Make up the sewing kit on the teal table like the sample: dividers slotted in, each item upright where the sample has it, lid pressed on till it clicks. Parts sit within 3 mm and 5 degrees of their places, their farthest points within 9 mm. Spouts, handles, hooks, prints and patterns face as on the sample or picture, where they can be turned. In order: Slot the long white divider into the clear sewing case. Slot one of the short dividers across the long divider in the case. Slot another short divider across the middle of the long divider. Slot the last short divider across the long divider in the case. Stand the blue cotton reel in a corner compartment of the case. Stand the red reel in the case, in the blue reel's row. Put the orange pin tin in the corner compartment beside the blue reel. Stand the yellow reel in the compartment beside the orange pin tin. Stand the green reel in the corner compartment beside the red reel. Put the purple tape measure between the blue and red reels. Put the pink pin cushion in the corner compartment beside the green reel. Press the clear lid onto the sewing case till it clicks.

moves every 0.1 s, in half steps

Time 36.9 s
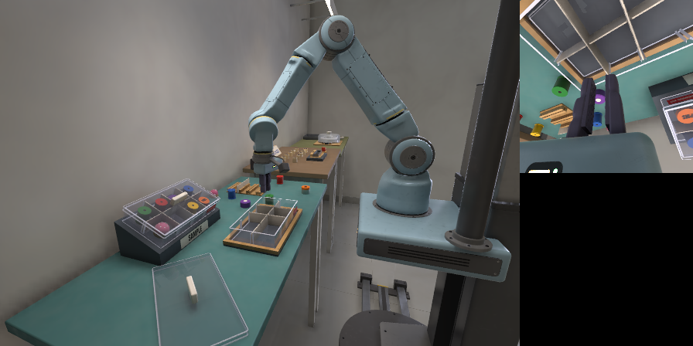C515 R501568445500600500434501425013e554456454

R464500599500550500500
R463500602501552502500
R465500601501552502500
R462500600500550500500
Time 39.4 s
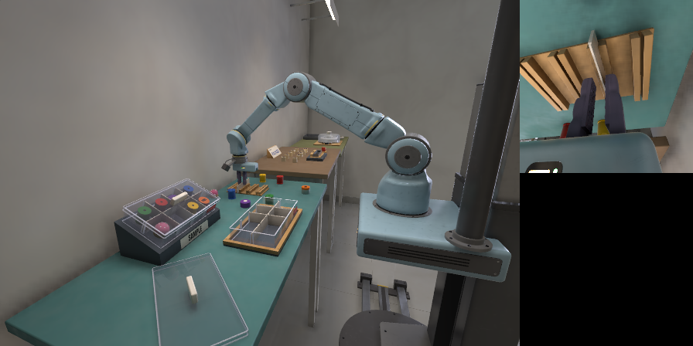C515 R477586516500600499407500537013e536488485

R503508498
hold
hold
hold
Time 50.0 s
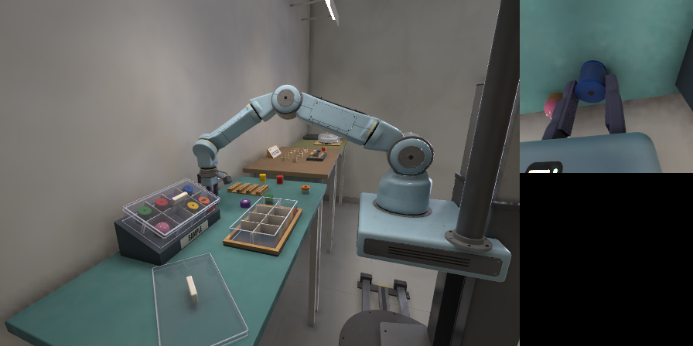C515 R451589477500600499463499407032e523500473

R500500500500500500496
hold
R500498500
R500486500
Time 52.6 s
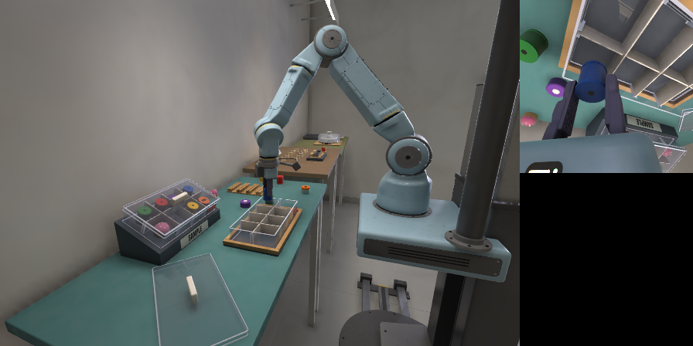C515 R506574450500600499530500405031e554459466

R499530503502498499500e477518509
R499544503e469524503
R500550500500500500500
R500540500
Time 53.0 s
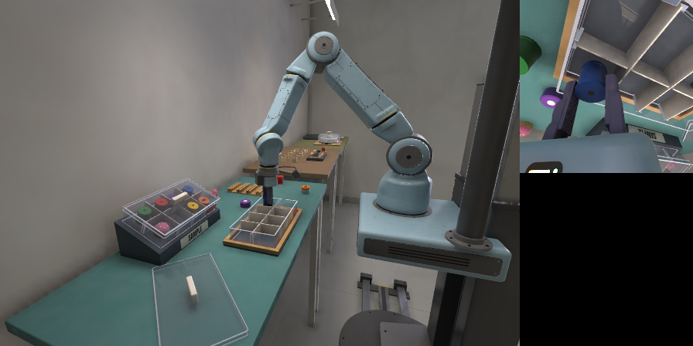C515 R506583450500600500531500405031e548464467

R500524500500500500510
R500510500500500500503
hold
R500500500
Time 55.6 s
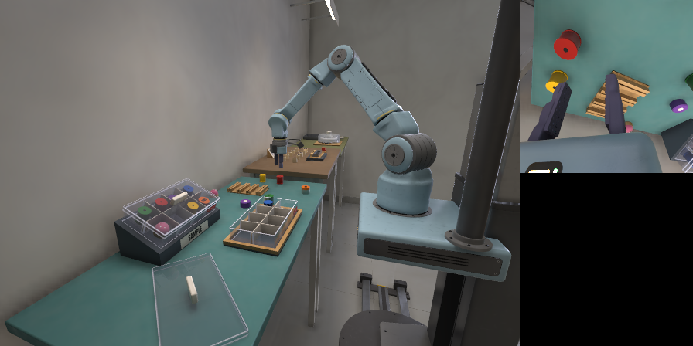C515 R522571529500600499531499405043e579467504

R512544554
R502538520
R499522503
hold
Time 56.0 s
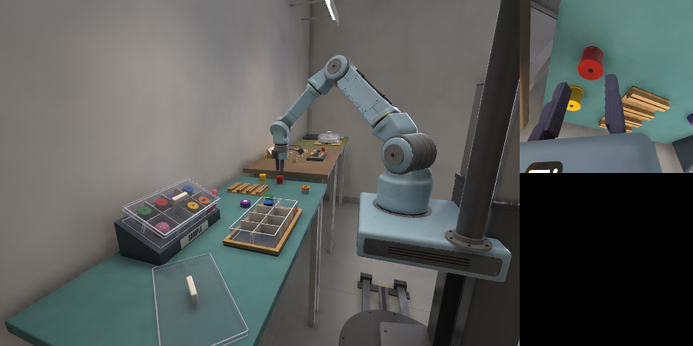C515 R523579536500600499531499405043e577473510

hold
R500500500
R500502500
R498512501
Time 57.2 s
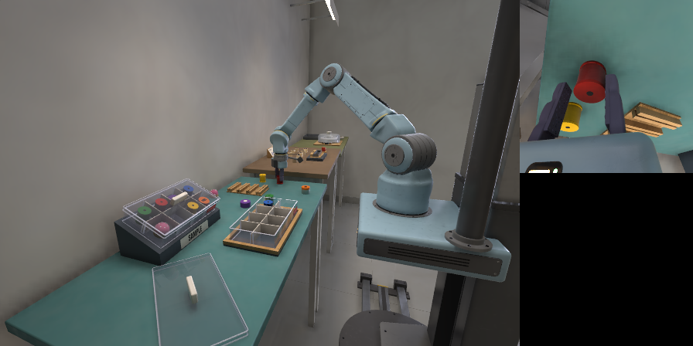C515 R522589537500600500531500405043e575479514

R500500500498500501486
hold
hold
hold
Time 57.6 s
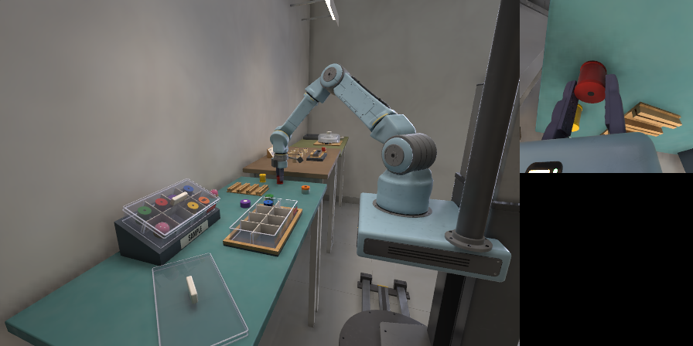C515 R522589537500600499531499405032e575480514

R500500500500500500496
hold
R500496500
R500482500
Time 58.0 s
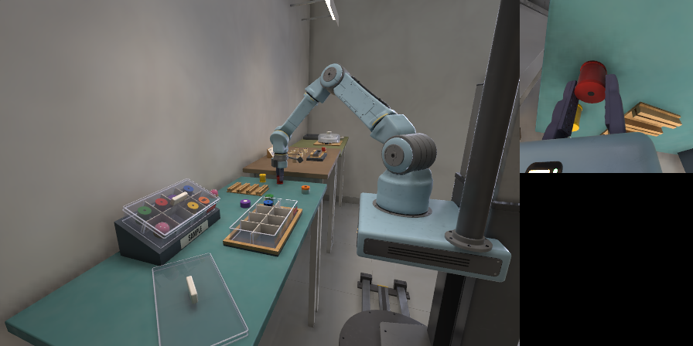C515 R522588537500600499531499405031e575479514

R501462497
R496436481
R490420460500498500500
R484434430502496499500
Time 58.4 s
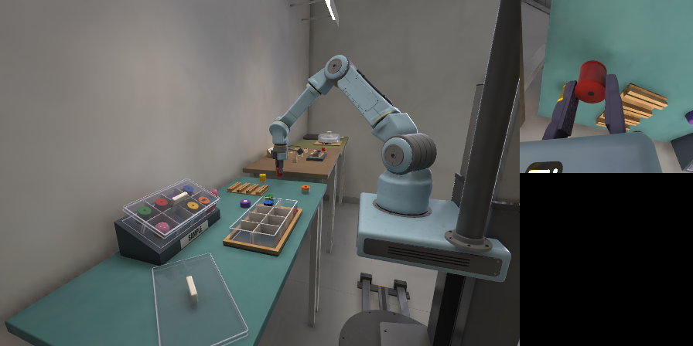C515 R521576533499600499531500405031e578471508

R476460407500496500500
R472482393500496500500
R473494390500496500500
R472500388500496500500
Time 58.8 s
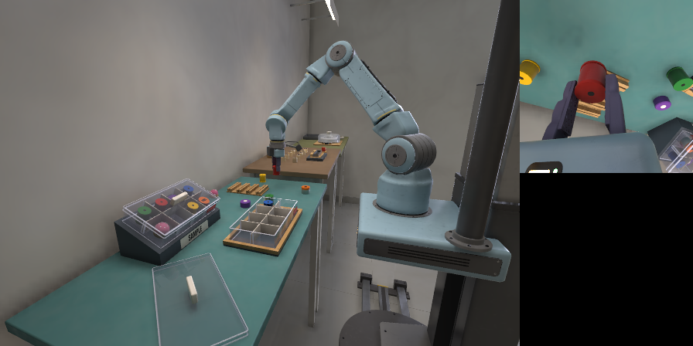C515 R516570511500600500534500406031e574463496

R472502393500496500500
R472500393500496500500e469490460
R473500390497496499500e469492460
R472500388497496499500e465492454
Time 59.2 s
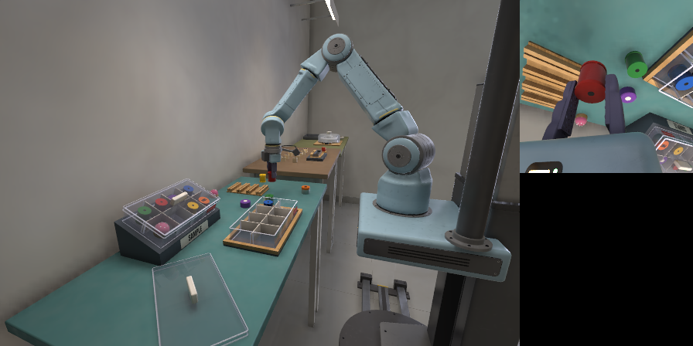C515 R511571487500600500537500407031e567460486

R471500391500496500500e463494450
R470500389500496500500e462496448
R473500390500496500500e462500448
R473500390500496500500e463502447
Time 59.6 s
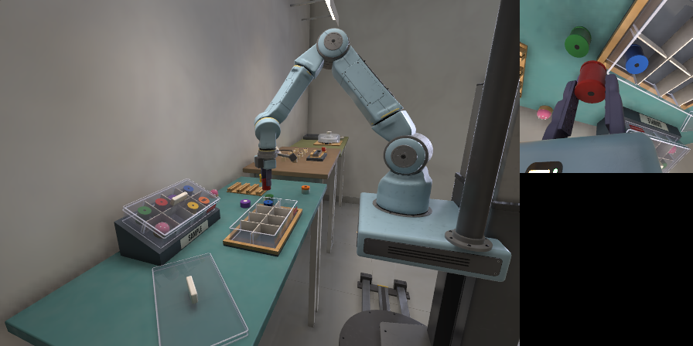C515 R505571463500600500540500408031e559459475

R473500390500496500500e463506447
R471502391500496500500
R471502391
R472504393500496500500
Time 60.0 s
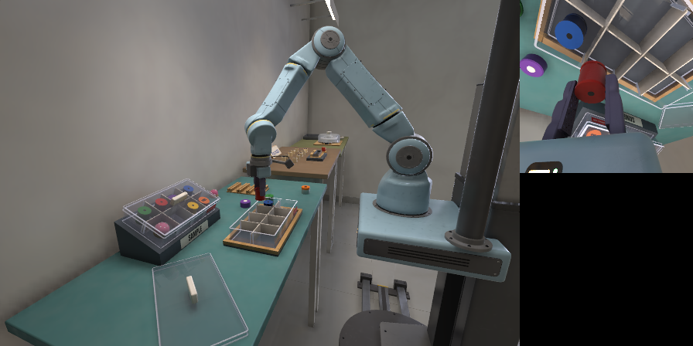C515 R499571439500600500542500409031e550461463

R476508398
R483514429
R489518458498498501500
R496514481
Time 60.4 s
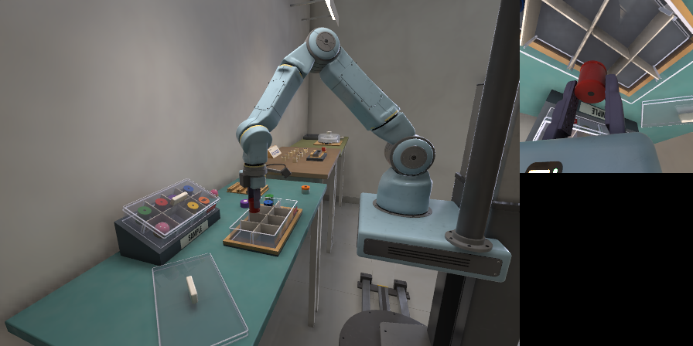C515 R495574422500600500544500410031e544465454

hold
hold
hold
R497514499
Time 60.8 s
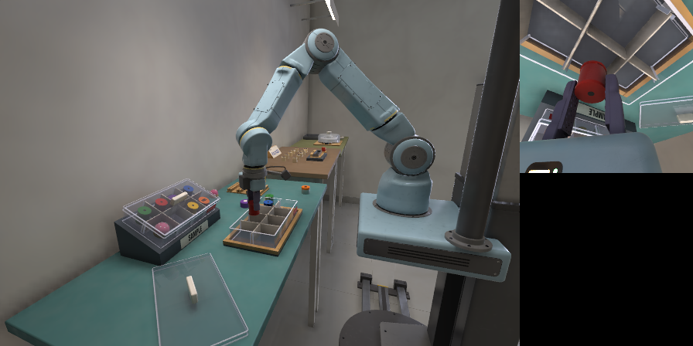C515 R495574422500600500544500410031e543465453

R497530499
R498546501
R501550502
R500540500
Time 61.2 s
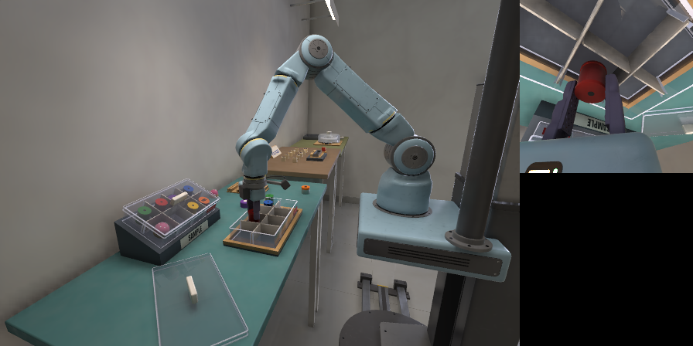C515 R495583422500600500544499410031e538470452

R499524498500500500510
R500510500500500500503
hold
hold
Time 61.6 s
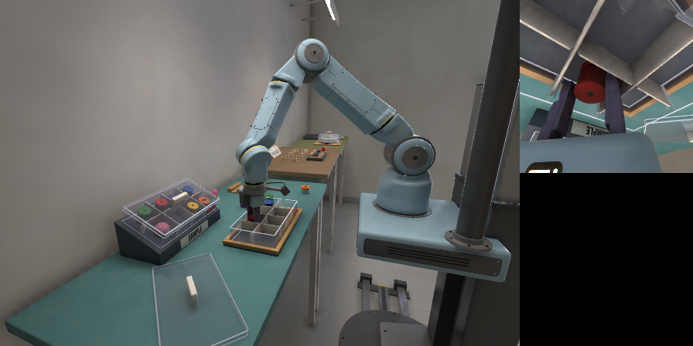C515 R495586422500600499545499410034e536471452

hold
hold
hold
R500484500
R502464499
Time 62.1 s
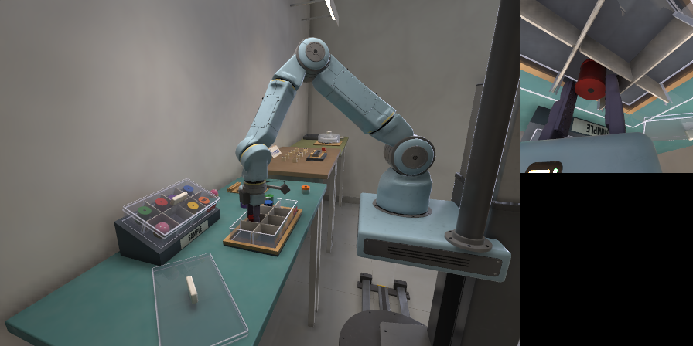C515 R495584422500600499544499410034e537471452

R507436508
R514420519500500500512e552454524
R535434549e561454538
R553464576
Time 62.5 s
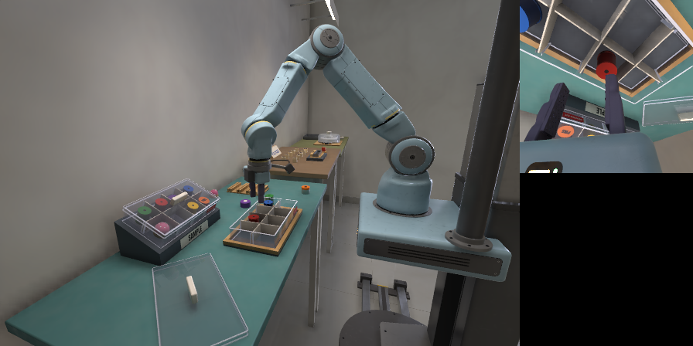C515 R500570429500600500544500410046e548461457

R563486588499498498500
R563496588
R561500589502498499500
R564500590
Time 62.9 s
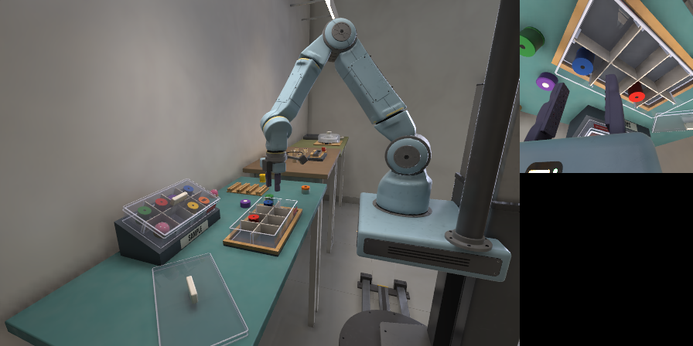C515 R514569449500600500546500411046e560455466

R564500590500498500500
R562500591
R562500591500498500500
R564500590
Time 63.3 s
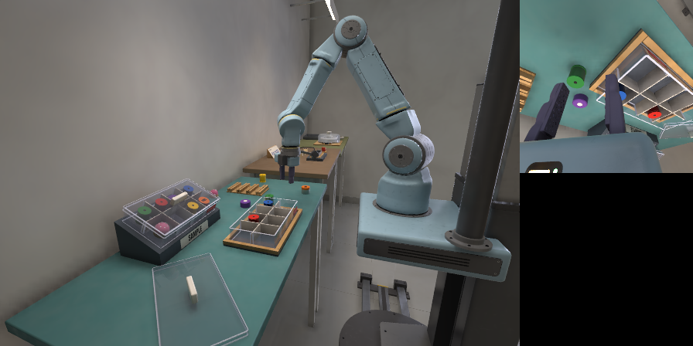C515 R527569469500600500547500412046e572451474

R564500590
R563500588500498500500e555496537
R564502590e556500539
R563508588e549504538
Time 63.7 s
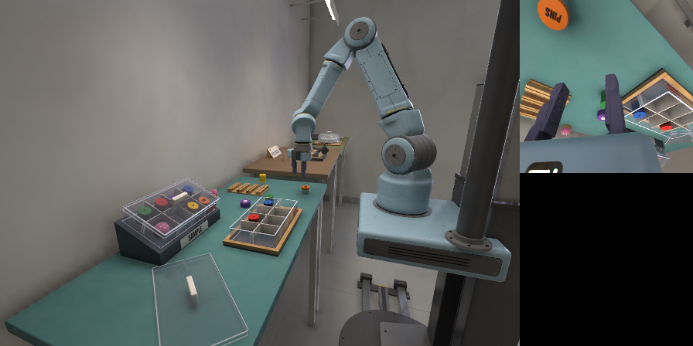C515 R541569488500600499548500412046e585450482

R554528577502498499500e526514543
R544546565
R526550538
R508540514
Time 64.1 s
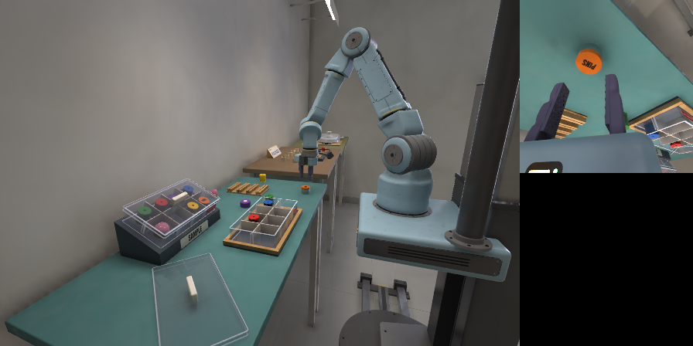C515 R549578500500600500548500413046e587455491

R501522502
R499506498500500500500
hold
R500500500
R500502500
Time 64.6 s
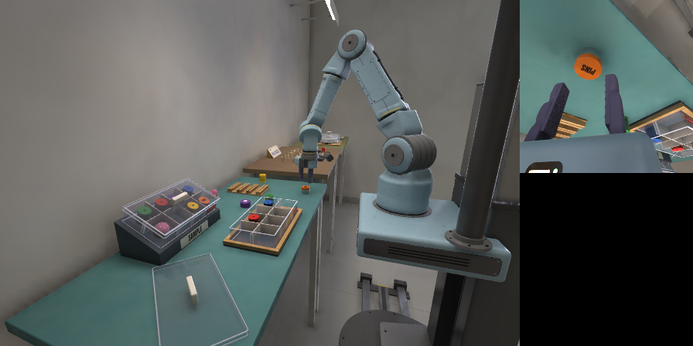C515 R548580500500600500548500413046e585456492

R499510503500498500500
R500522504500496500500
R500532504500496500500
R499538503
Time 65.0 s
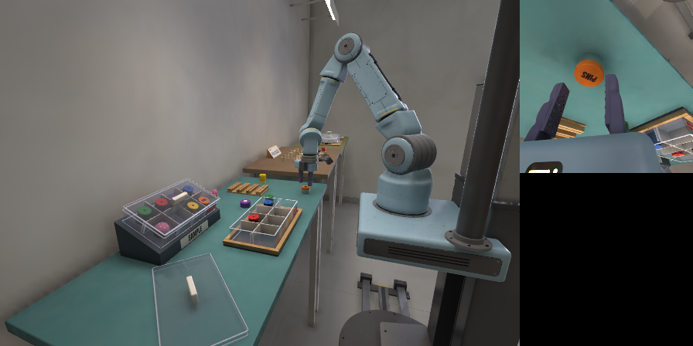C515 R549584501500600500550500414046e581459495

R498530504500498500500
R498520504
R499508503
hold
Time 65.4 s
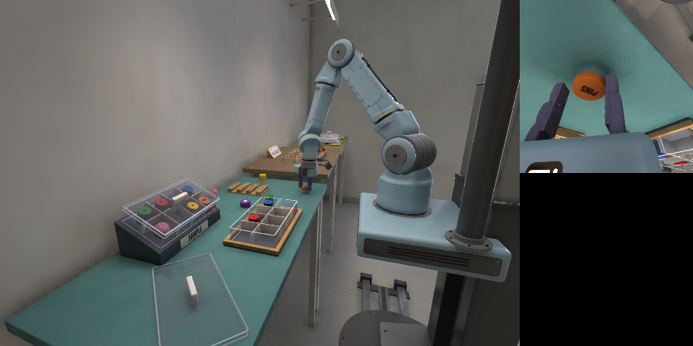C515 R548589501500600500551500414046e577462496

hold
R500500500500500500486
hold
hold
hold
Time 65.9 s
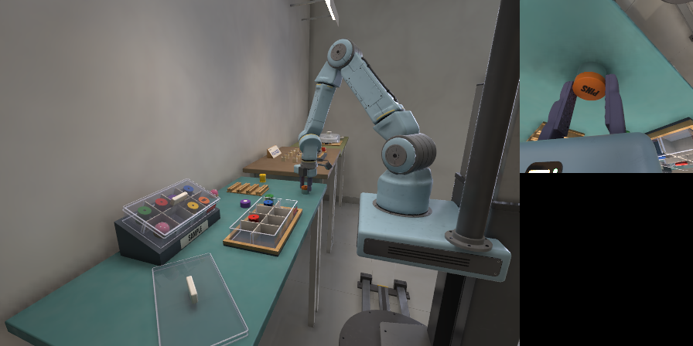C515 R548589501500600500551500414035e577462496

R500500500500500500495
hold
hold
hold
R500492500
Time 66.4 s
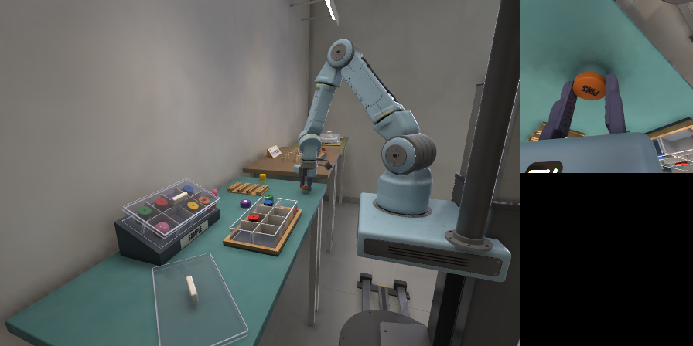C515 R548589501500600500551500414034e577462496

R500476500
R497452495
R491428482500504500500
R479424457500506500500
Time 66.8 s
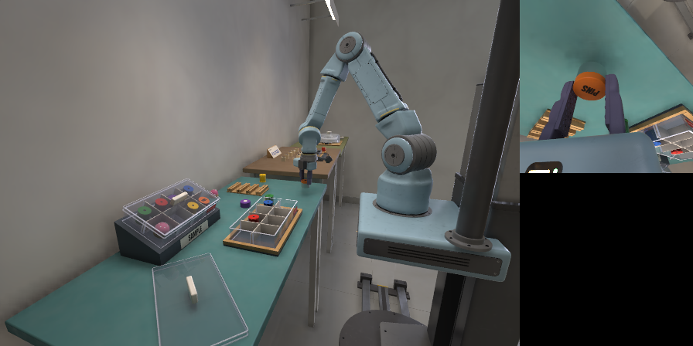C515 R547579500500600500550500414034e584456492

R467444431500506500500
R457470414500504500500
R454486404500504500500
R454498404500506500500
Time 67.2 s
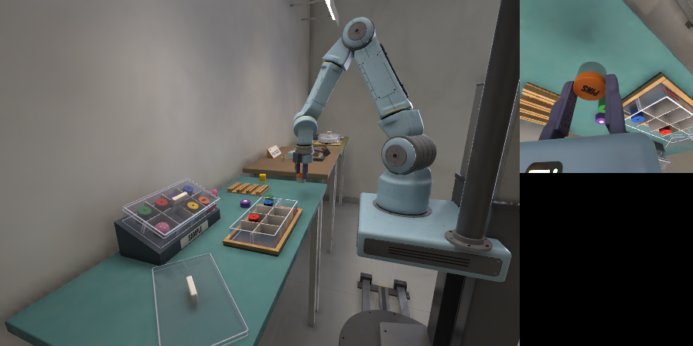C515 R539571482500600500547500412034e582450479

R454502404498506501500
R453502402498506501500
R454500404500506500500e454506462
R453502407499506498500
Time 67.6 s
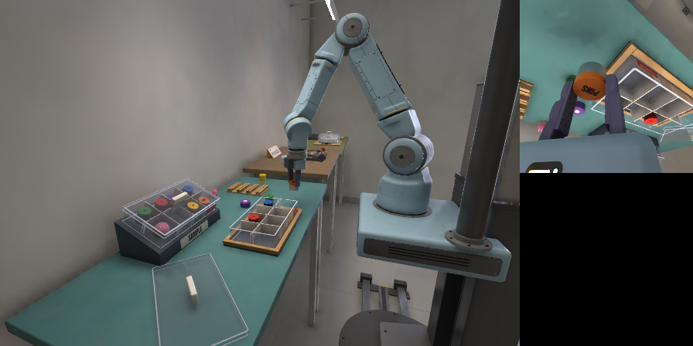C515 R529571461500600500543500410034e571451470

R455506410
R463512424500504500500
R477518451
R488516477
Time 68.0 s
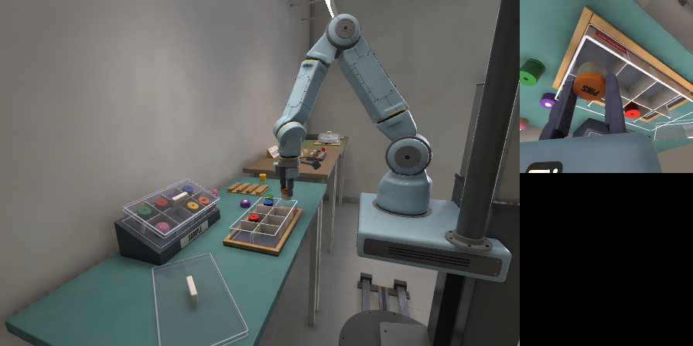C515 R522574445501600500540500408034e561454463

hold
hold
hold
hold
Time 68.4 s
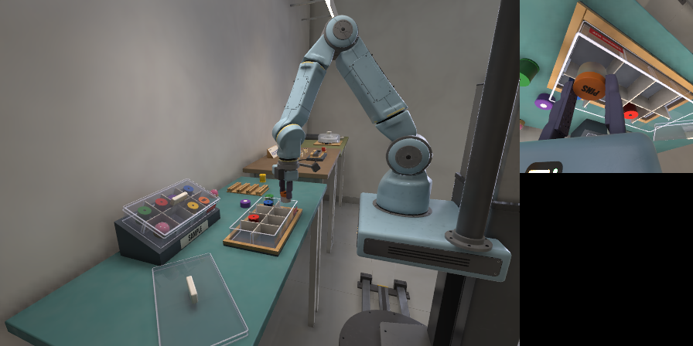C515 R521575444500600500540500408034e560454462

R500514500
R503530501498500501500
R500546500
R500550500
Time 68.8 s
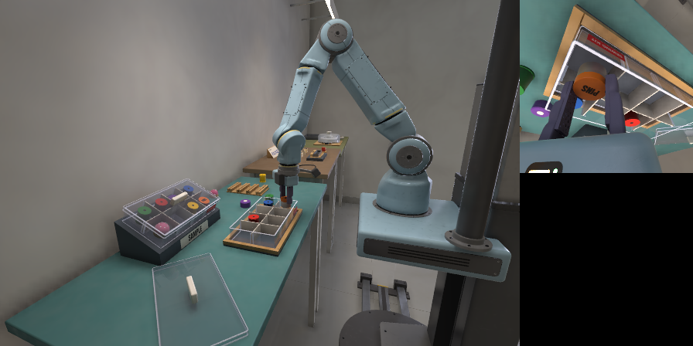C515 R521581444500600499540499408034e555457462

R500540500
R500524500501500502510
R500510500500500500503
hold
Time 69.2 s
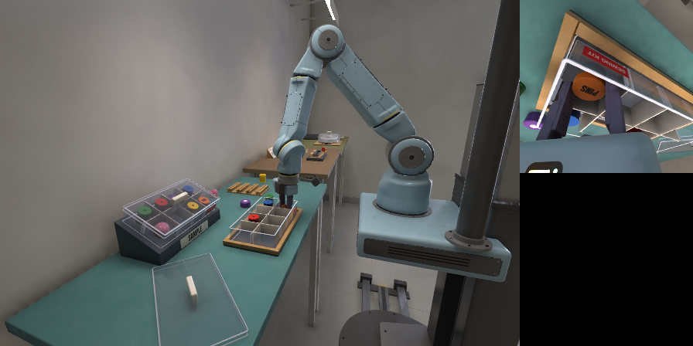C515 R521587444500600499540499408038e550461460

hold
hold
hold
hold
R500484500
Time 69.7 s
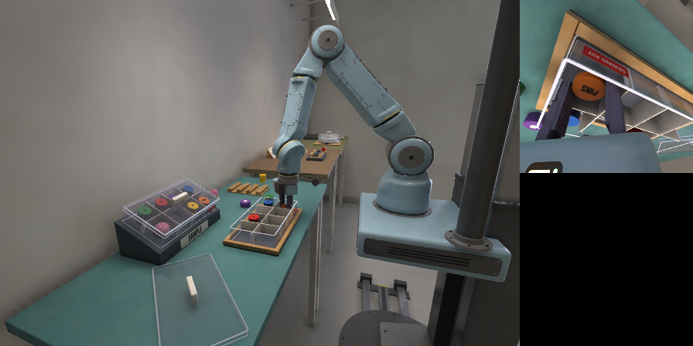C515 R521587444500600499540499408037e550461460

R500464500
R500438507
R497422518500500500506
R493436551
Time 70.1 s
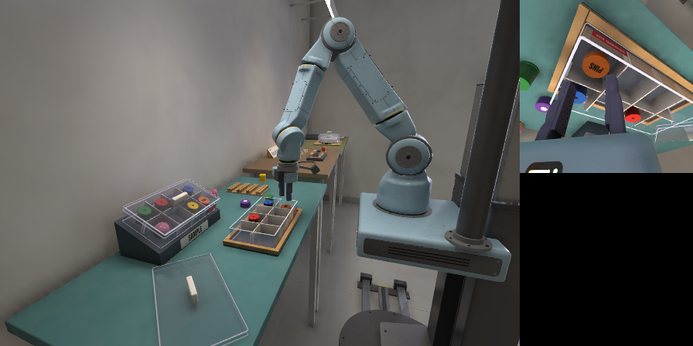C515 R521574446500600499540499408039e561454464

R487460583500500500500
R482484602
R482494605
R483500606
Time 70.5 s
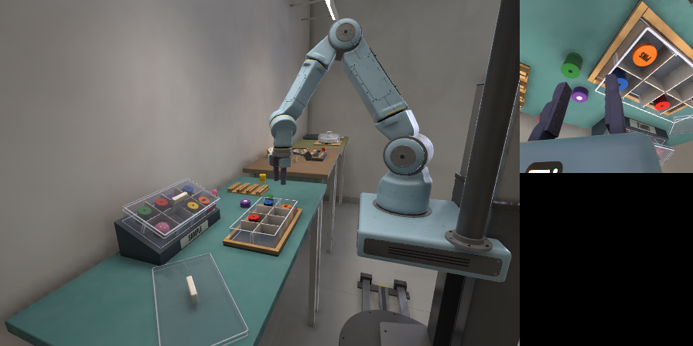C515 R517569466500600499540499408043e568454474

R483502606
R483502604
R482500605e509526558
R482500605e508528556
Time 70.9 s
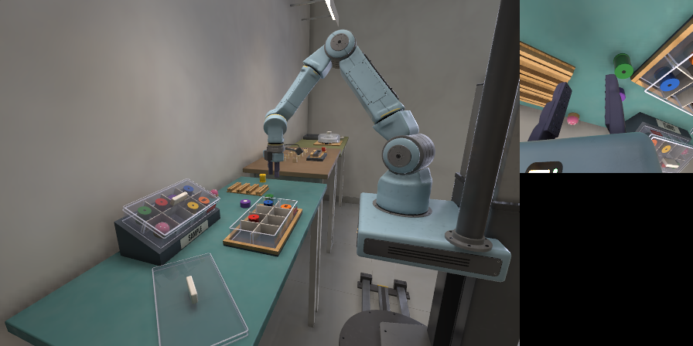C515 R513569489500600499540499408043e570459487

R483500606e506530552
R483500604e504532549
R483500604e503534547
R483500604e499538545
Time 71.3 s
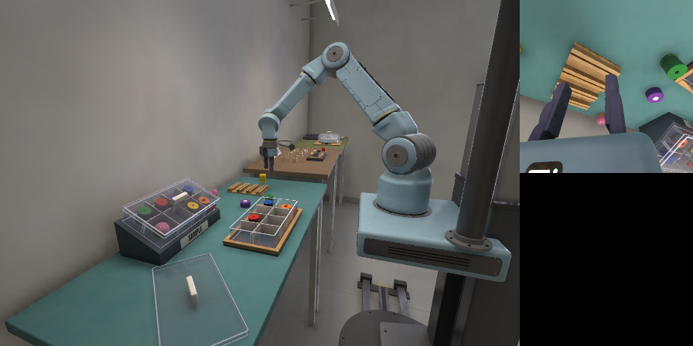C515 R509569512500600499540499408043e571466498

R483500604e496540544
R482502605e494544544
R482506605e489550544
R483524592e486556543
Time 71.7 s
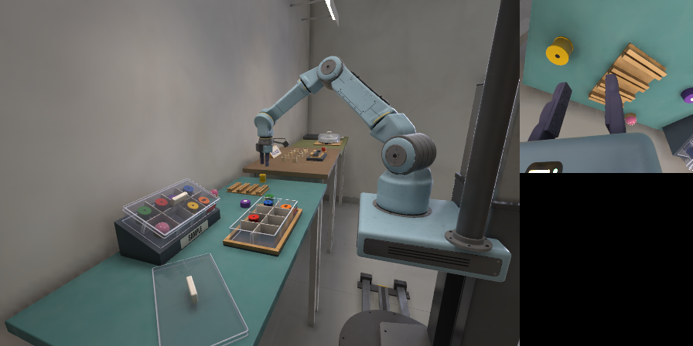C515 R505569535500600499540499408043e569476508

R486540577503500501500e482558539
R491544547e486546527
R498536515
R500520500
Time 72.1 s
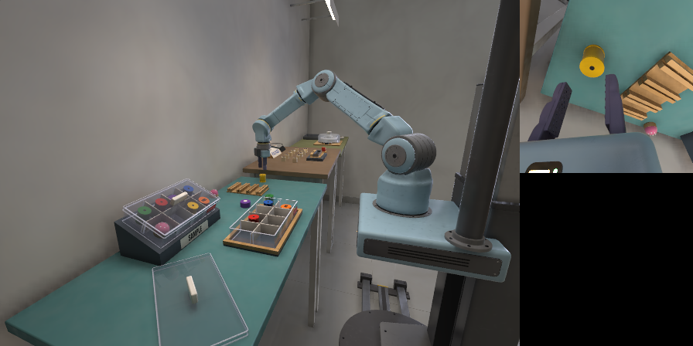C515 R503578546500600500540500408043e567486514

hold
hold
hold
R498512501
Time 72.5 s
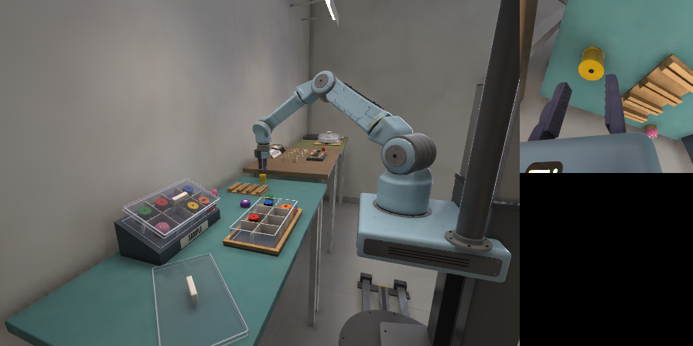C515 R503579545500600500540500408043e566486514

R498526501499500498500
R498538501
R500540500
R498534501
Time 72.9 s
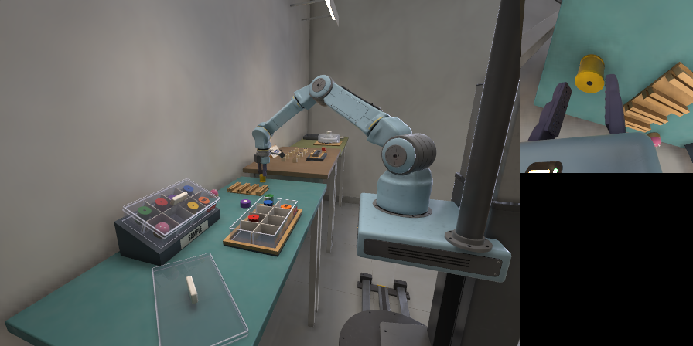C515 R503586546500600499540499408043e564490516

R498520504
R499510503
hold
hold
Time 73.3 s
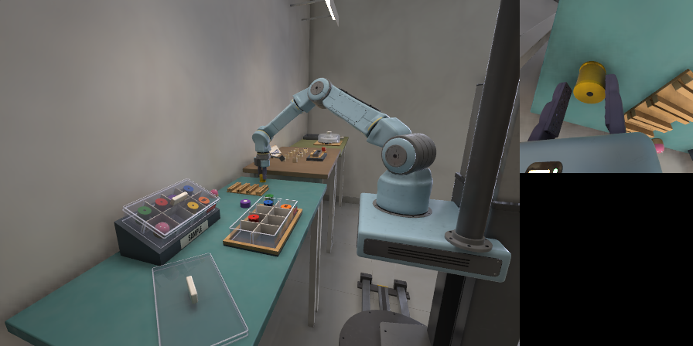C515 R502589546500600499540499408043e563492517

R500498500500500500486
hold
hold
hold
